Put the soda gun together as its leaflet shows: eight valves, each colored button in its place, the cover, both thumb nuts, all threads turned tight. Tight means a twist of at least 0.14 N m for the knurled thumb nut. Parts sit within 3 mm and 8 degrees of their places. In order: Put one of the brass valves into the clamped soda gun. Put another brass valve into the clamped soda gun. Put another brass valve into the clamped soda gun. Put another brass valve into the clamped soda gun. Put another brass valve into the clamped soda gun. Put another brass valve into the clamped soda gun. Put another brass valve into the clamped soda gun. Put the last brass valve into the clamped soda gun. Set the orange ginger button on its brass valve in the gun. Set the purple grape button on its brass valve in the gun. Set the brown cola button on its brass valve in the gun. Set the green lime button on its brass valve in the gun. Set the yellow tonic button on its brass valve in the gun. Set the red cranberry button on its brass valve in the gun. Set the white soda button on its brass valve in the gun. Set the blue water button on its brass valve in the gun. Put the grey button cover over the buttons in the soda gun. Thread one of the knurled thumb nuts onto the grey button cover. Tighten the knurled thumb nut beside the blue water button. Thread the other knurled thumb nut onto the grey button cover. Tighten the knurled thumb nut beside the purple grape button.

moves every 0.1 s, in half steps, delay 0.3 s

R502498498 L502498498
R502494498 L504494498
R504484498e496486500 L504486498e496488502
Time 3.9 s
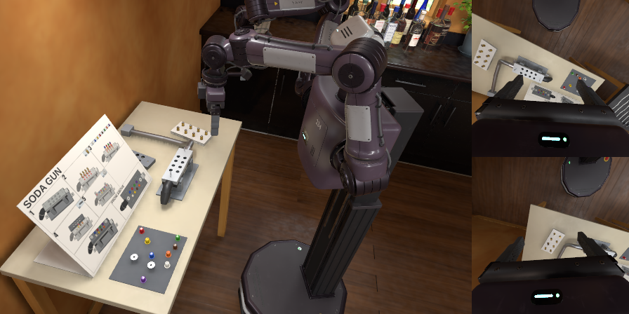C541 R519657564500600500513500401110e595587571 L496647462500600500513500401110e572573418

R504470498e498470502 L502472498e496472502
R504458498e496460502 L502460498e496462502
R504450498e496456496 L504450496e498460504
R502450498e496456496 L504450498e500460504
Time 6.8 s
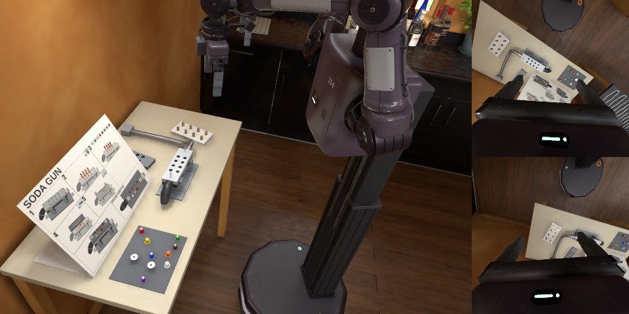C541 R519623564500600500513500401110e595553571 L494614460499600505532505405110e569540412

L478528450516426496500
L480534444516420494500
L482542436514416492500
L484548428514410490500
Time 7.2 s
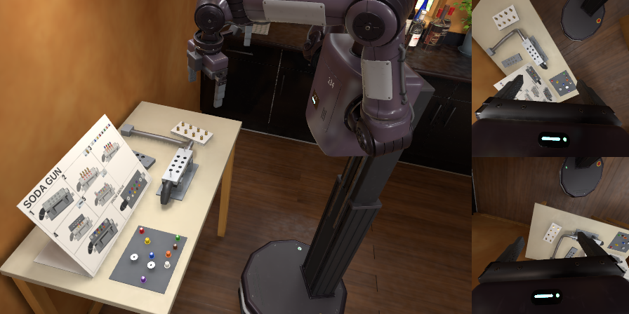C541 R519623564500600500513500401110e595553571 L489619452495599514572513432110e564543398

L490554422514406488500
L496560418512404484500
L504564414510402482500
L512570410508402482500e496558426
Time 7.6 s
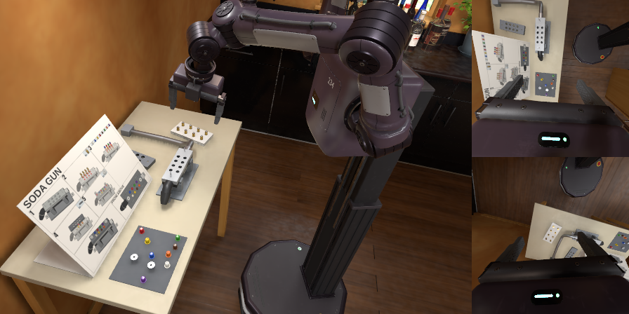C541 R519623564500600500513500401110e595553571 L484629437490597521599511494110e561551381

L520572410506404482500e500564426
L528574410504406482500e506562434
L536574412502408482500e512560442
L544570416500412482500e516560448
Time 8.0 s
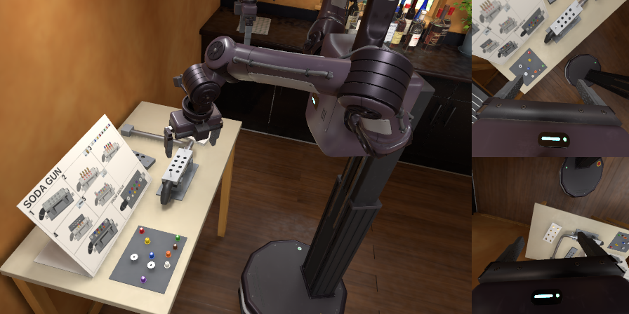C541 R519623564500600500513500401110e595553571 L484642420488597520582498557110e560560369

L550566420496418484500e518558454
L552562428494426484500e520550462
L552556436494432486500e520548468
L552550442494438488500e522544472
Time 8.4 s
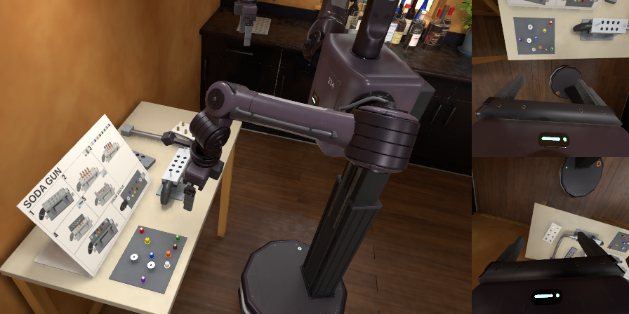C541 R519623563500600500513500401110e595553571 L493661399490599513517488598110e565577352

L550542450494446490500e524536476
L544534458494456492500e520530482
L538528466494464492500e512526488
L530520474494472494500
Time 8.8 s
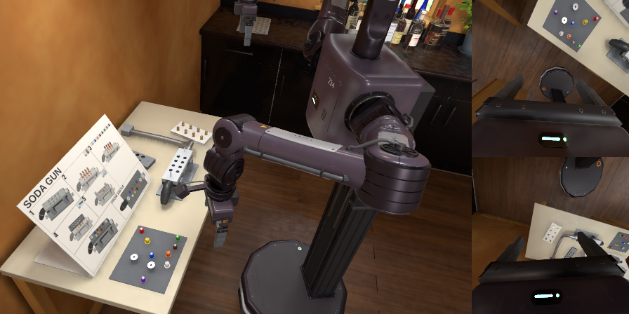C541 R519623563500600500513500401110e595553571 L504673384495600505465493594110e571587345

L522512484496482496500
L514506492498490498500
L506502498
hold
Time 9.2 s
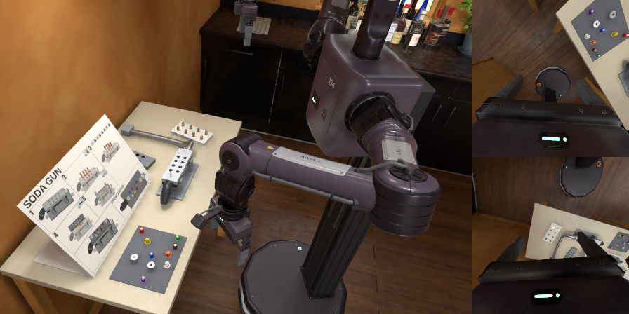C541 R519623563500600500513500401110e595553571 L511679377500600501442499582110e574592343

hold
hold
hold
hold
L504498500
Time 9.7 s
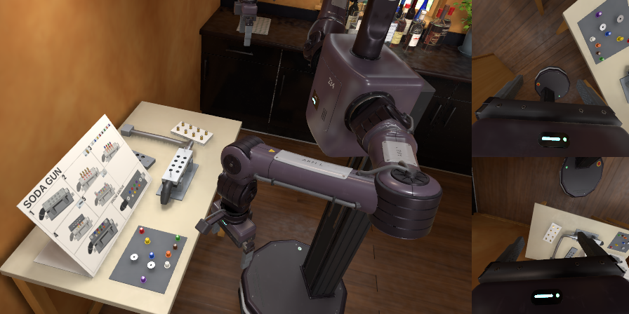C541 R519623563500600500513500401110e595553571 L512680377500600500440500580110e575592343

hold
L504498500
hold
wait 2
R502500502
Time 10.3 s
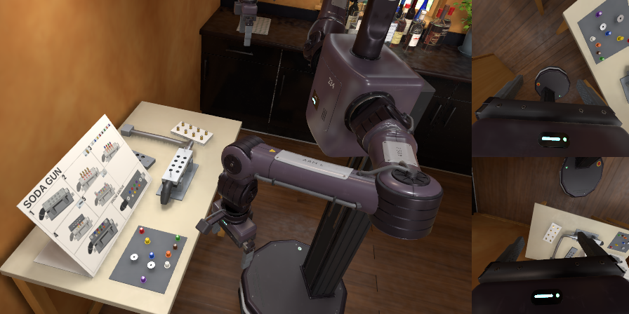C541 R519623563500600500513500401110e595553571 L513680377500600500440500580110e575592343

R502502506498498502500
R504508510494498504500
R506514514492496504500
R506518516488494504500e508528528
R504524518486494506500e508538536 L502498502
R502532518486492508500e510546538
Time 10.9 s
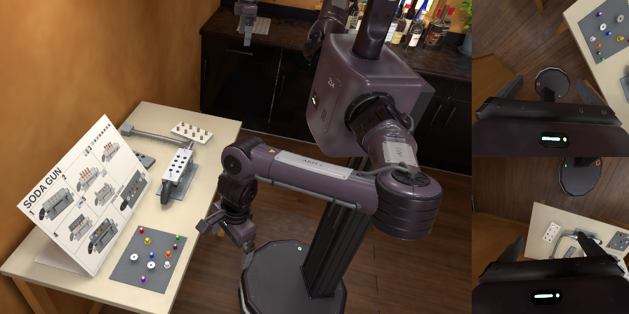C541 R519624565498600497514497401110e596554573 L513680377500600500440500580110e575592342

R502540514484488508500e510552540
R500548508482484508500e506558542
R496554500480480510500e500566544
R492560492480476510500e494572544
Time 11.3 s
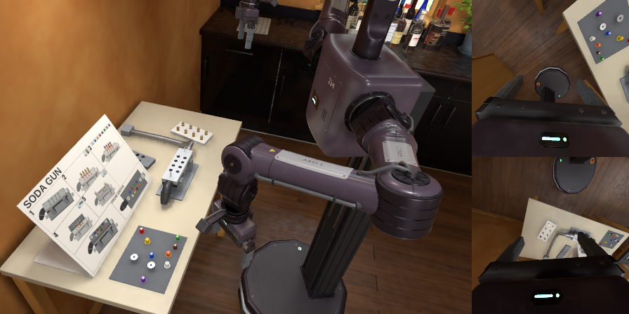C541 R520630568494599486521487403110e599562580 L513680377500600500440500580110e575592343

R488564480482474512500e484578542
R482566466482470512500e476578538
R478568454482464512500e464580534
R476566442484460514500e454578528
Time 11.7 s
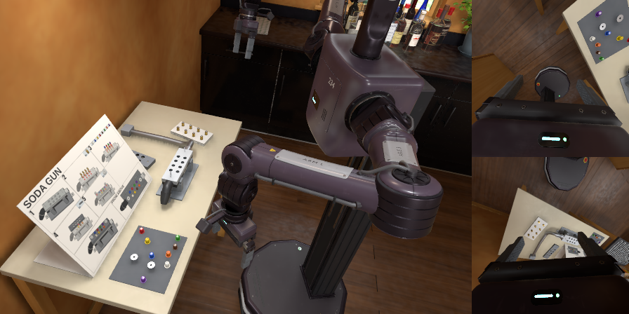C541 R517645567490594468540474412110e599581591 L513679377500600500440500580110e575592343

R476562432488456514500e446574524
R476556424492452516500e436566516
R474552420494448516500e424554510
R476546418498446516500e416544504
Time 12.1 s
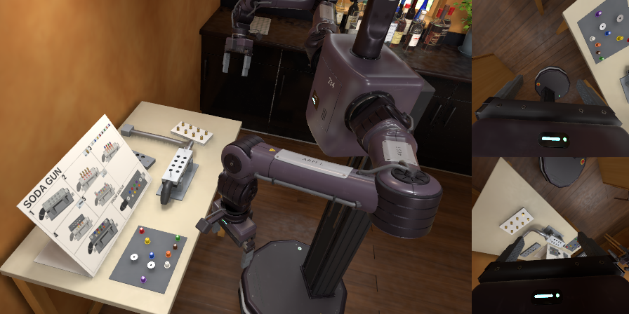C541 R512660555494588454568469433110e590598598 L513679377500600500440500580110e575592343

R480538420502446518500e416532496
R482534426506446520500e418522490
R486530436510446520500e418508484 Le496496504
R488526448512448518500e420494480 Le496498502
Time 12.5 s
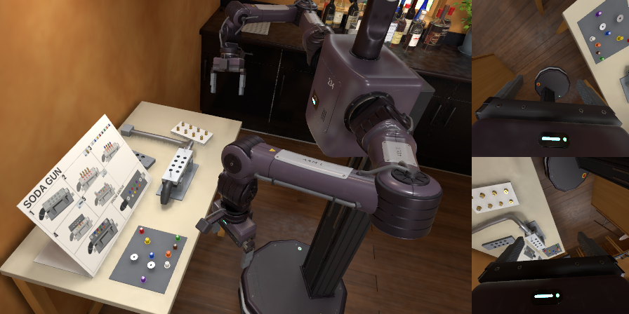C541 R506670539502587451590477463110e577607599 L513680377500600500440500580110e575592343

R484522458518444520500e418480474
R486518472520448518500e426470470
R486514484520454516500e440468474
R486510494520458516500e450466474
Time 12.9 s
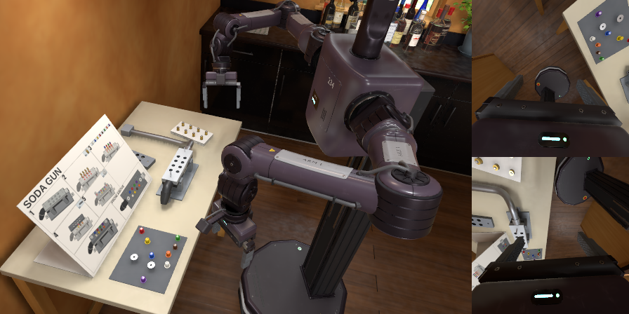C541 R502677526508591460600492501110e561609596 L513679377500600500440500580110e575592342

R486508504522462514500e454466472
R486504512522468514500e464462474
R486500516520472512500e472460476
R486496518518476510500e476464476
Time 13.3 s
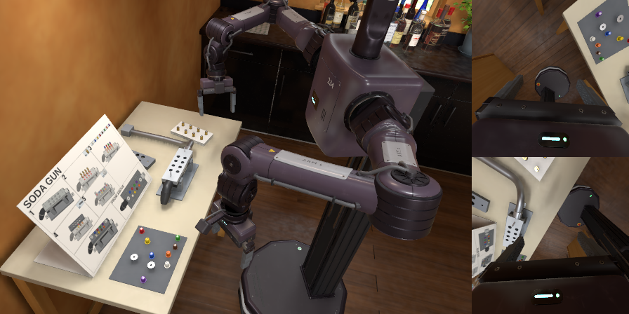C541 R498680523507598480592501539110e545600588 L513680377500600500440500580110e575592342

R488496518516482508500e480470478
R490496516512486506500e484474480
R494496512510490504500
R498496508506494502500
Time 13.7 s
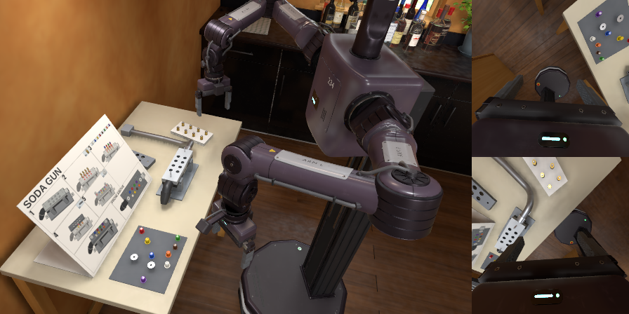C541 R495680527502600495583501556110e541593584 L513680377500600500440500580110e575592342

hold
hold
hold
R502500500
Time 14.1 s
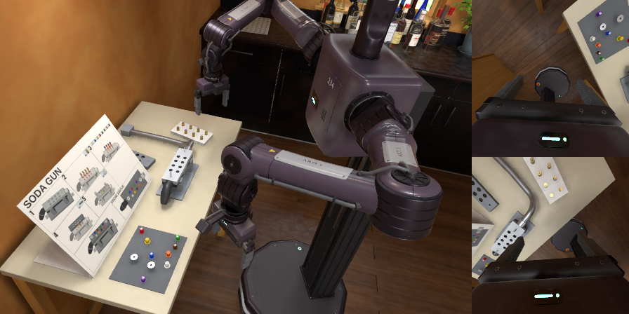C541 R493680529500600500580500560110e540590583 L513680377500600500440500580110e575592342

hold
R504498500
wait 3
B504498499
B513492496
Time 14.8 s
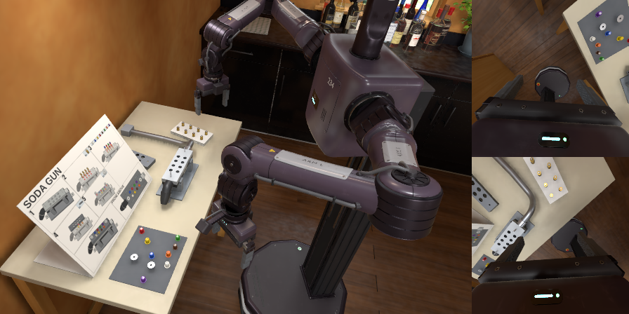C541 R493680529500600500580500560110e540590583 L513680377500600500440500580110e575592342

B523486492
B532481489
B538477487
B542475486
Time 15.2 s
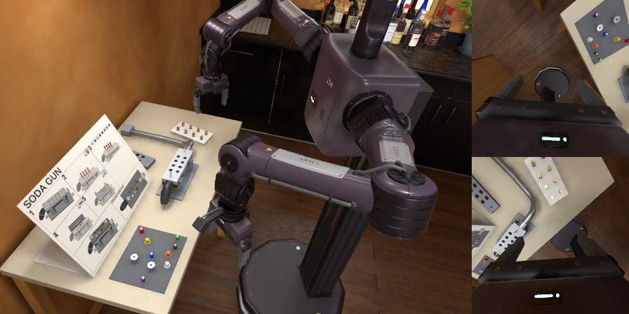C541 R491679530500600500581500559110e537590584 L509679378500600500441499581110e572592344

B542474486
B540475487
B536479489
B528483491
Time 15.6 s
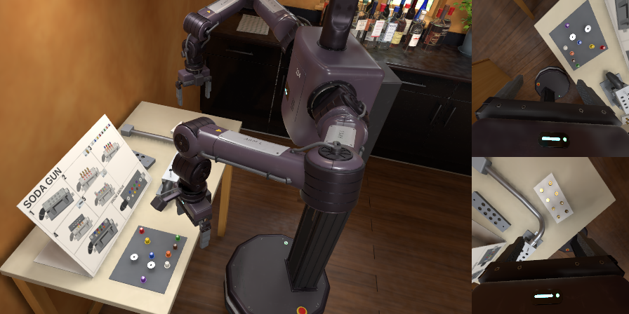C541 R471680546501600500583499555110e521590597 L482680394501600500445500583110e543592356

B519488493
B509495496
hold
hold
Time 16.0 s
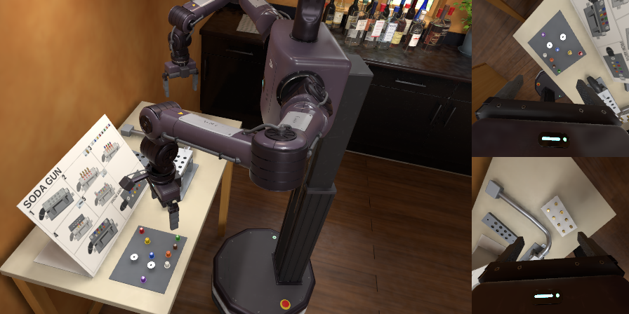C541 R461680556501600500585500553110e513590605 L467680403501600500447500585110e529592362

hold
hold
R494504505500500500500
hold
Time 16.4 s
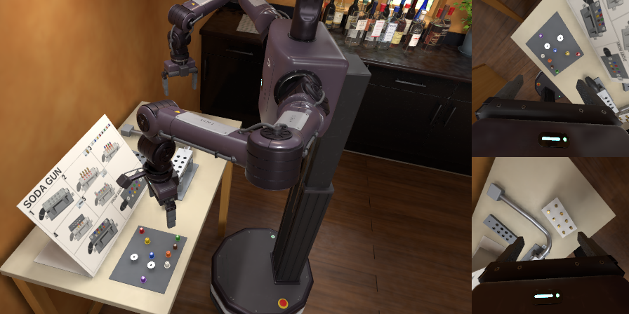C541 R461679556500600500585500553110e511590607 L467679403500600500447500585110e526592364

hold
hold
hold
R518510494500500500460 L500512500500500500460
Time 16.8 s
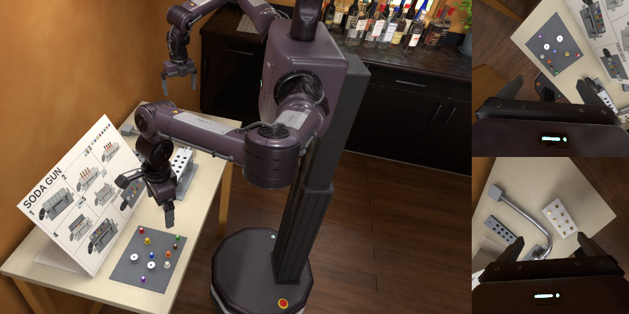C541 R460680557500600500585500553110e511590606 L466680404500600500447500585110e525592364

R529526489500500500460 L492530501500500500460
R547544482500500500460 L484548501500500500460
R562556476 L482560500500500500460
R568560476 L486558499500500502460
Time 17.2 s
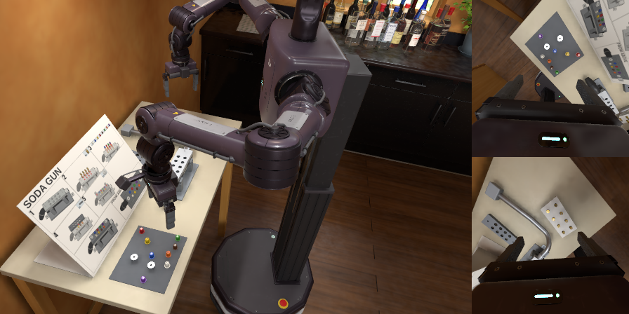C541 R463682555500600500585500553110e511592607 L465683404500600500447500585103e524593365

R568558474500500500460 L490548501500500502460
R562554476500500500460e492532503 L492532501500500502460
R551552481500500500460e492538503 L496520500500500502463e486514505
R531556489498500500472e488538495 Le494516501
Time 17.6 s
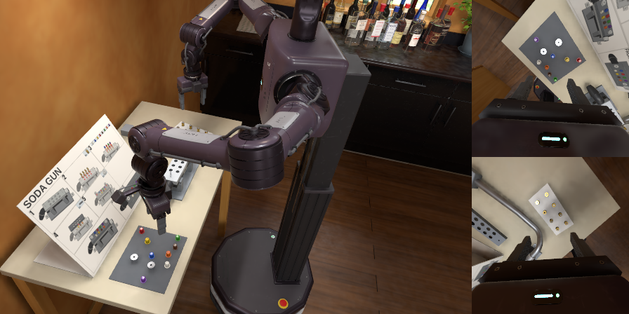C541 R475694551500600500585500553073e512596608 L462694404500600500447500585069e519595366

R516564495e483540493 L502502500
R506568499e483542493 L500498500500500500500
R502564502500500502500e483534491 Le494504503
R502544500 L502498502
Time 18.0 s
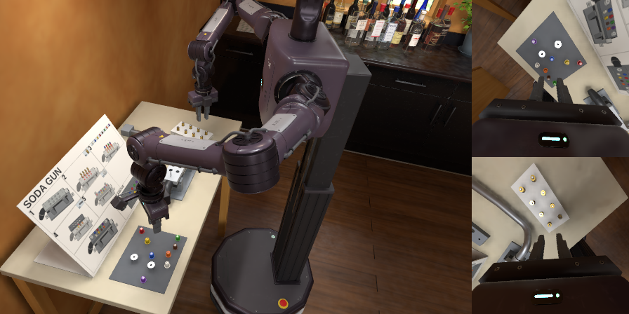C541 R484707547500600500585500553024e510603608 L461698404500600500447500585025e517598367

R502526500
R502512500
hold
hold
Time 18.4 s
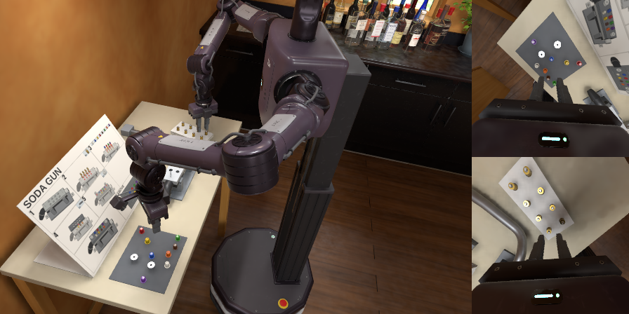C541 R484720547500600500585500553024e506611607 L460698404500600500447500585025e517599367

R502500502
hold
hold
hold
hold
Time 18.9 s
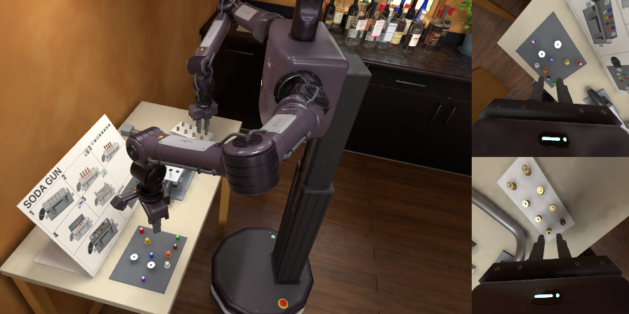C541 R484720547500600500585500553024e506611607 L461698404500600500447500585025e517599367

R502498500
hold
R500498500
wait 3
R498508502
R494520503e494514497
R496530502e495526494
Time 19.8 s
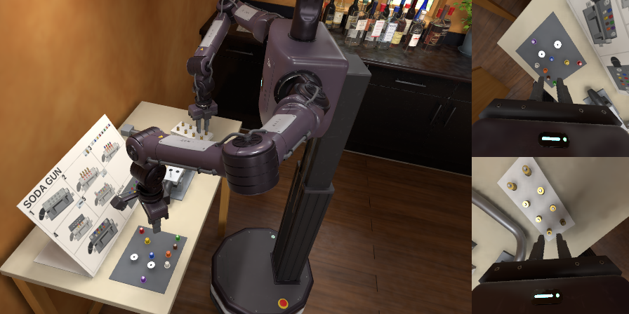C541 R484720547500600500585500553024e506611606 L460698404500600500447500585025e517599367

R500534502
R502526500
R502516500
R502508500
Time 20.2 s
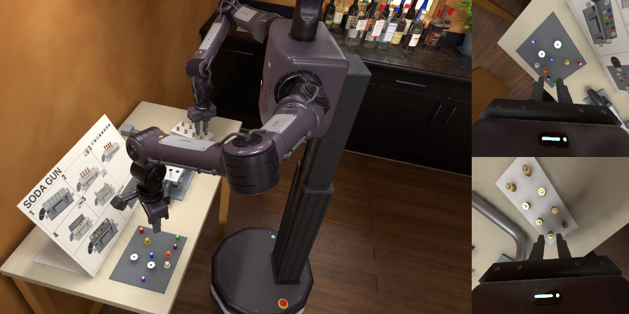C541 R483724547500600500585500553024e506614606 L460698404500600500447500585025e517599367

hold
hold
R502498502500500500476
hold
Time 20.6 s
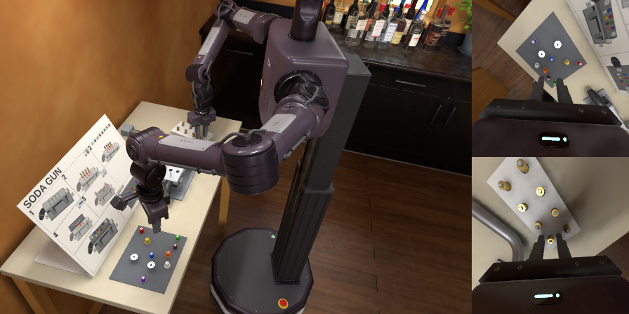C541 R483729547500600500585500553024e505617605 L461698404500600500447500585025e517599367

hold
hold
hold
hold
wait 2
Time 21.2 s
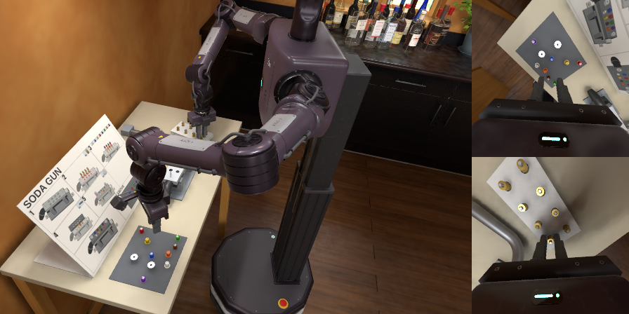C541 R483729547500600500585500553011e505616605 L460698404500600500447500585025e517599367

R502480500
R502456500
R502430500
R504412500
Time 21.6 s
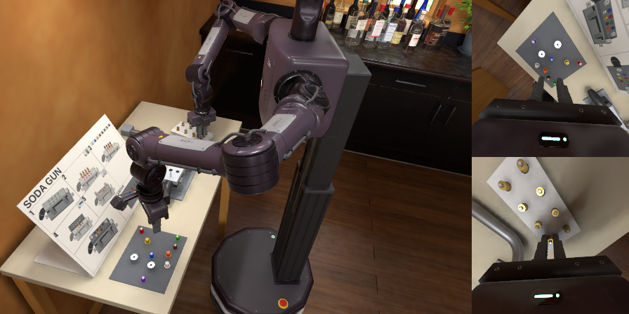C541 R483728548500600500585500553011e505616605 L460698404500600500447500585025e517599367

R502408500
R499416494
R496434476
R492454457e455474472
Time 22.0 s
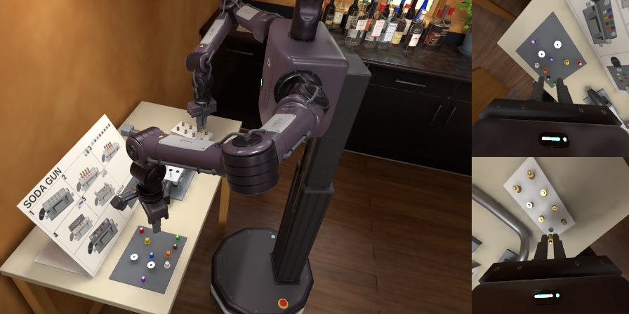C541 R483714547499600500585501553011e509612608 L460698404500600500447500585025e517599367

R484474433
R480488415
R480496405e412478413
R479498403e422474411
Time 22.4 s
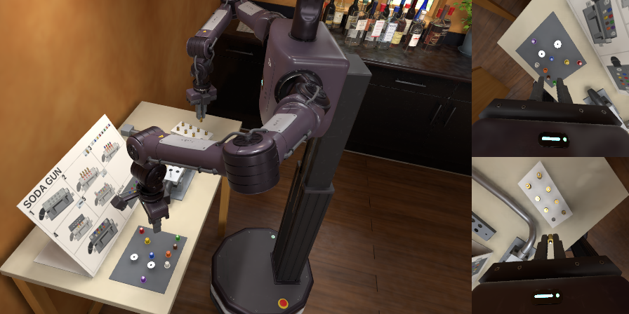C541 R481699540500600500585500553011e502605603 L461698404500600500447500585025e517599367

R479498403e434490409 Le496494502
R480498405e444502413
R478498406e452504410
R480498405e459492403
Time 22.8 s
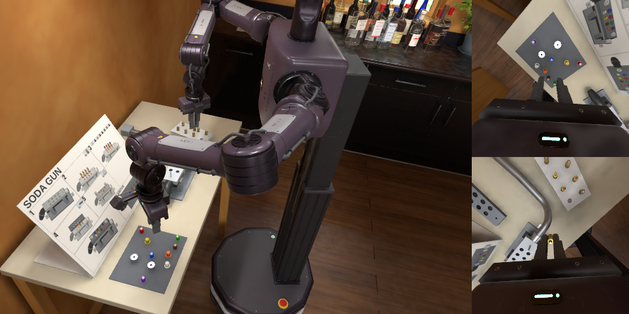C541 R477698522500600501585500553011e488602589 L460698404500600500447500585025e517599367

R478498406e469482400
R478500408e477490404
R483498417
R486502431
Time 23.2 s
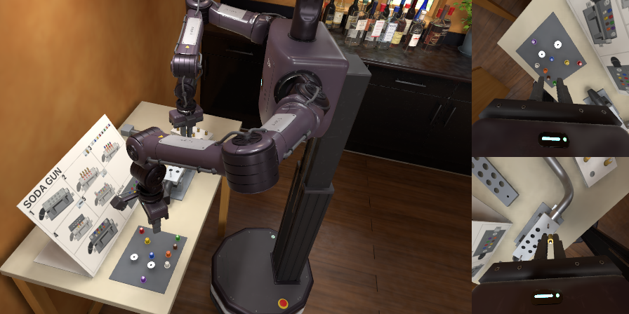C541 R471698498500600501585500553011e476600562 L460698404500600500447500585025e517598367

R490516455
R494526474
R499528490
R502524500
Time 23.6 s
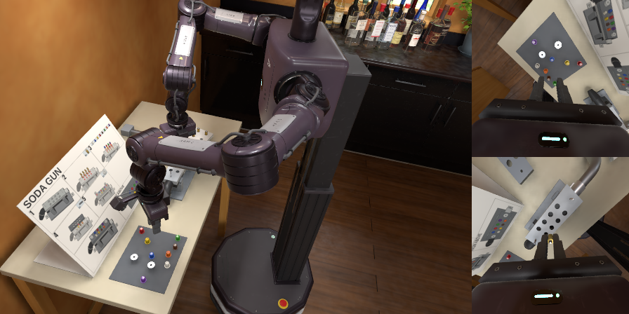C541 R467699480500600501585500553011e473601547 L461698403500600500447500585025e517598367

R502514504
hold
hold
hold
